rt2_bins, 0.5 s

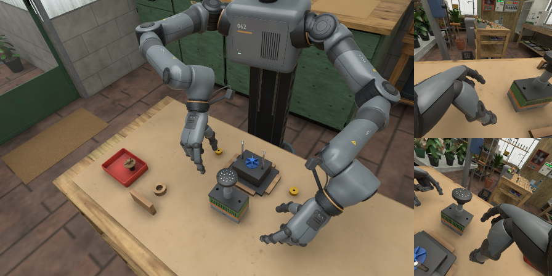R 637 48 993, 1 25 -97, 100 0 0, 51, tips 17 1 123, 28 92 125, 6 44 75, -13 41 67. L 715 283 930, -6 -61 -79, -100 0 7, 51, tips 17 0 124, 28 -92 125, 6 -44 75, -13 -41 66. Base. Camera 1035 326 1575, -58 -39 -72, -48 87 -8

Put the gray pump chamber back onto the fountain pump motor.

0 153 128 85 185 136 91 120 128 128 128 128 128 128 128 128 128 128 128 128 124 100 115 128 128 128 118 128 128 128 128 128 128 128 128 128 128 128 128 128 128 128
